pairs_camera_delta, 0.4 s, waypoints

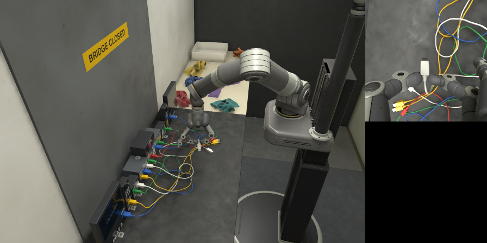R 82 112 1431, 4 93 37, -99 0 11, 9, tips 0 -19 159, 30 98 175, 0 13 161, -30 104 172. Camera 1047, -3 -82 -58

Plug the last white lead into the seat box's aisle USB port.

position x=-47 y=-5 z=+3 rotation rx=+3.7 ry=+19.2 rz=+23.8 grip=-9 thumb thumb_x=+0 thumb_y=+18 thumb_z=-12 index index_x=+0 index_y=-3 index_z=+1 middle middle_x=+0 middle_y=-27 middle_z=-19 ring ring_x=+0 ring_y=+4 ring_z=-3
